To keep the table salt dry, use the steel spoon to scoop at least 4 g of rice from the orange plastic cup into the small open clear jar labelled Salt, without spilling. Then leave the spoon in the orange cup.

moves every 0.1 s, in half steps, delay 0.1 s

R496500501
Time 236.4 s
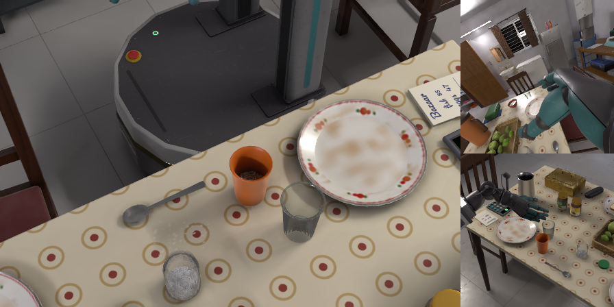C556 R474697451497543410401489498093t515490622i521603619m504605623r487605619l472601598e496690523

Rm500499500
Ri498500500m500485501r500493502l500498501
R498498502i496500500m500461494r500464501l501481507
Ri495500500m501443477r501442485l504457503
Rm502450466r503440464l509440482
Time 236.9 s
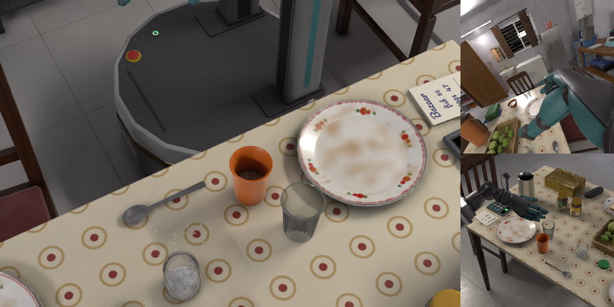C556 R473697452497543410401489498085t515490622i518603619m504577621r487582623l472590604e496690523

Rm502471471r504463462l509453467
Rr503485473l507475471
Rm501497494r501498490l502495487
Rr500498494l502498494
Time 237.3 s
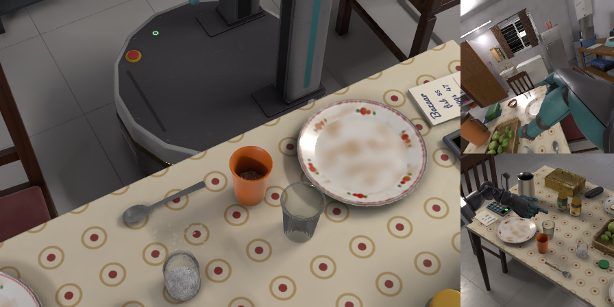C556 R474697452497543410401489498065t515490622i516603619m506537589r491533582l481533575e496690523

R496512497514492511500t500504500i499497501
R498530491536478525500t500508500i499494502
R499552485550466534500t500510500i500491503
R502570482555460533500t500510499i500490502r500500499
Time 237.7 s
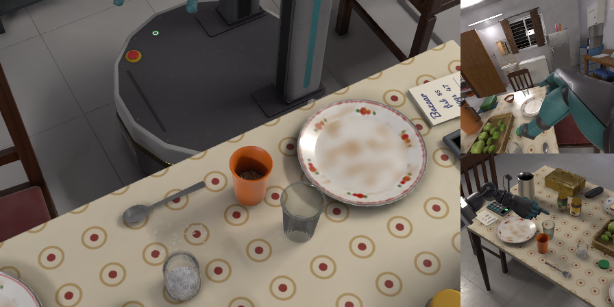C556 R474702450500557418404478485057t515496622i515599620m507537587r491531579l482532571e495690522

R500586480553454529500t500510496i500490497
R500598480552450525500t500511489i500490491
R500606478549448520500t500510487i500490486
R502612478546446517500t501509489i501490487
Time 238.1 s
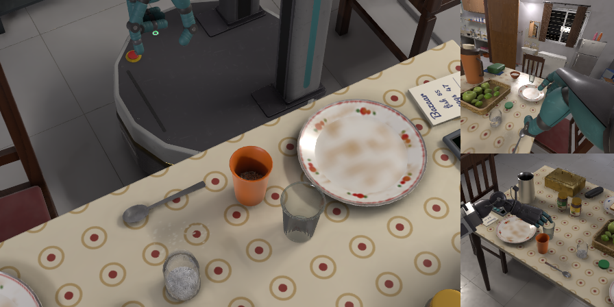C556 R475723447508585447421473444036t515510615i515585616m507537587r491531578l482532571e488695517

R502616478542442514500t501509493i501490492
R502616478536440511500t502510495i502490497
R502616478531440508500t501510497i501494499
R502620480527440507500t501504499i501495500
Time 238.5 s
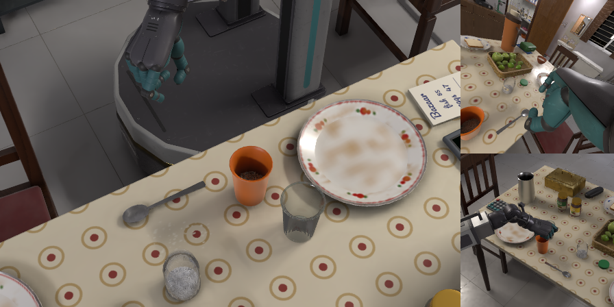C556 R476748443514597479455487412018t517522605i517572606m507536587r491531578l482532571e479705507

R502620482521438506500t500503500i500495500
R502618482515438505500t500502500i500496500
R503618484511438508500
R505616487504436509500t500500499
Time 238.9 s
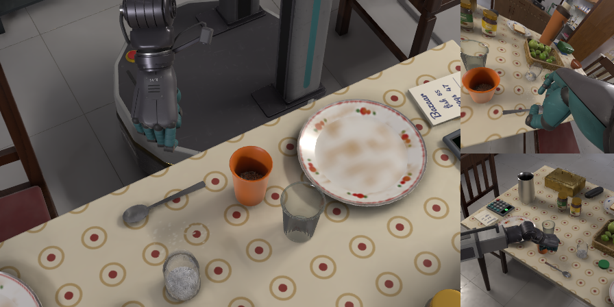C556 R477774440513599499499499400010t517527605i518567605m507536587r491531578l482532571e469722495

R502608490500436512500t500503498i501495498m500499498r500500498l501500499
R503598495495436517500t500500499i500500499m500500499r500500499l501500500
R503584496493452515500t500501500i500499499
R498570498495478507500i499502501m500500501
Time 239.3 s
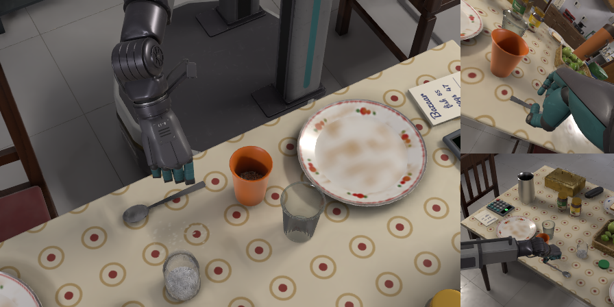C556 R478797438502600501544500410008t517528603i518565604m507536586r491531578l482532570e464740486

R496544501i500501501
R498518502500500500500
hold
hold
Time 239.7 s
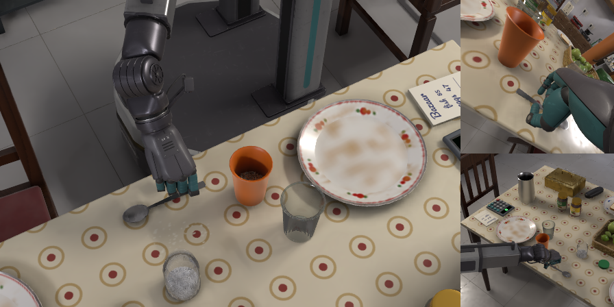C556 R478805437500600500549500413008t517528604i518566605m507536587r491531578l482532570e463749485

hold
hold
hold
R496498501
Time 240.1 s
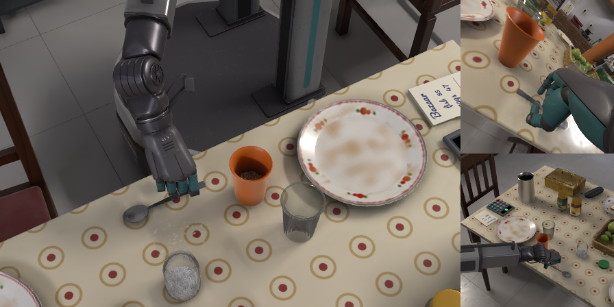C556 R478805437500600500549500413008t517528604i518566605m507536587r491531578l482532570e463749485

hold
hold
R500502500
R511518498
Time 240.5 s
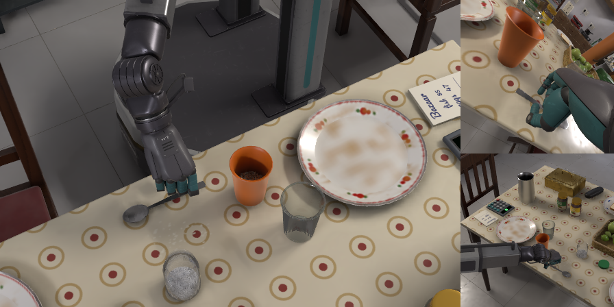C556 R478805438500600500549500413008t517528604i518566605m507536587r491531578l482532570e463749485

R519536498
R513538498
R504526501
R500512500
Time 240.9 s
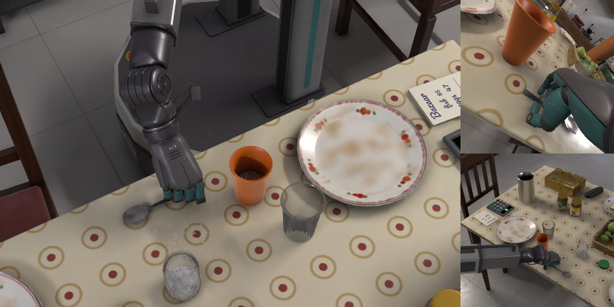C556 R481811437500600500549500413008t517528604i518566605m507536587r491531578l482532570e465754484

R498506502
hold
Ri499502501
Rt500501500i499500501
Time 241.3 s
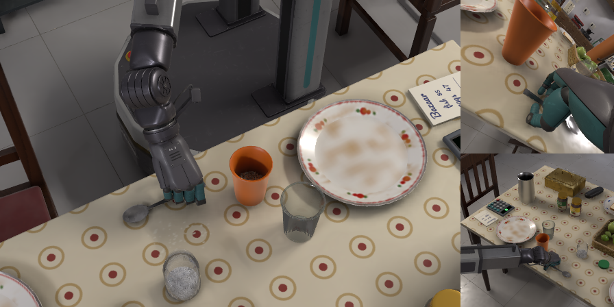C556 R481812437500600500548499413008t517528604i518566604m507536587r491531578l482532570e465755484

Rt500505501i500496501
hold
Rt500504500
Ri500496500
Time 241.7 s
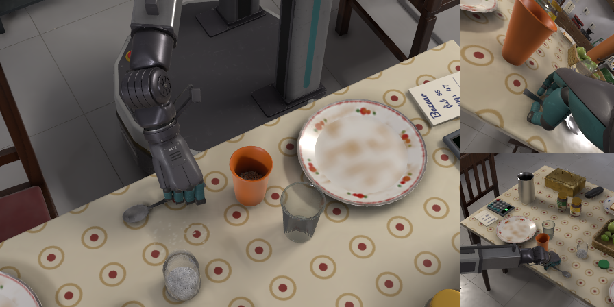C556 R481812437500600500548499413002t517532604i518563604m507536587r491531578l482532570e465755484

Rt500502500i500496500
Rt500502500i500496500
Rt500503500i500496500
Rt500503500i500496499
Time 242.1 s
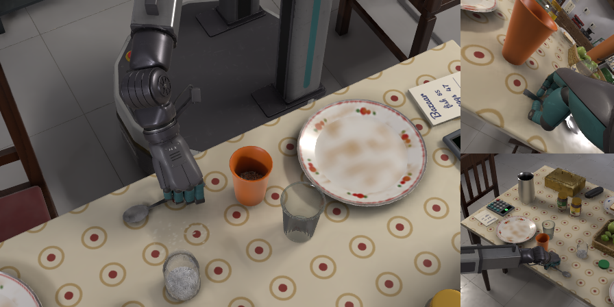C556 R481812437500600500548500413000t517535604i519558603m507536587r491531578l482532570e465755484

Rt500499500i500499500
Rt501501499i501498499m500500498r500500498l501500499
Rt501503498i501497498m500498496r500499496l501500497
Rt501504499m500498496l501499496
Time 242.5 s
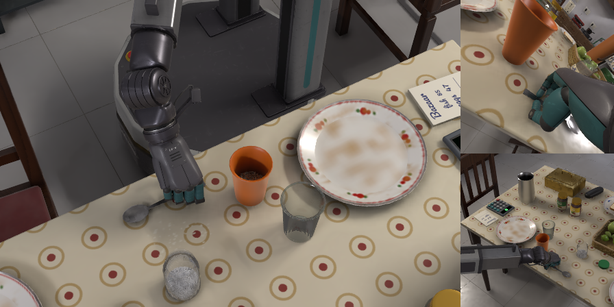C556 R481812437500600500548500413000t517536603i519557603m507536586r491531577l482532570e465755484

Ri500497499m500498496r500499496l501499496
Rm500498496r500499496l501499496
hold
Rm500499497r500499496l501500498
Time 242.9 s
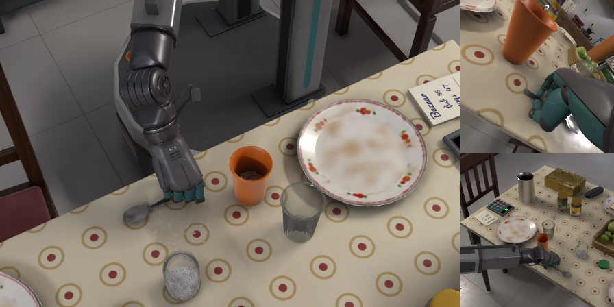C556 R481812437500600500549500413000t517537604i519557603m507533580r492530572l482531564e465755484

R498502500
R498492500504500493500
R498482500509500485500m500500498r500500497l501501499
R496474501512502480500t500504498i501495498m500500498
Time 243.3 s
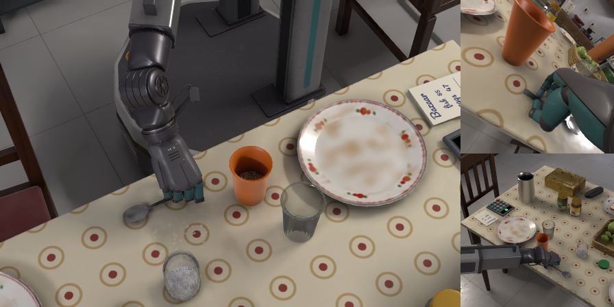C556 R481811437504600502549500413000t518537604i519557603m507533579r492529570l483531562e465755484

R496468501513502476500t500505497i501494497m500500497r500500496l501500498
R496464501514504470500m500500496r500500496l501500498
R496460499518506463500
R494454499521506457500t500506496i501494496m500500496r500500496l501500498
